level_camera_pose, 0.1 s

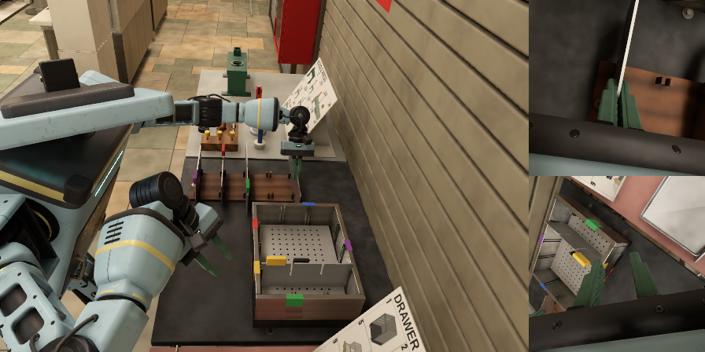R -45 647 546, 54 84 2, -58 38 -72, 33. L 171 850 1119, 2 88 -48, -100 0 -5, 3. Base. Camera 938, 4 61 79, 100 -7 0
R489662387554584502442538428033 L543713530502588452400500495003 B500500500

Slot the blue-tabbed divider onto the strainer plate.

R489662386 L543710530502588452400500495000
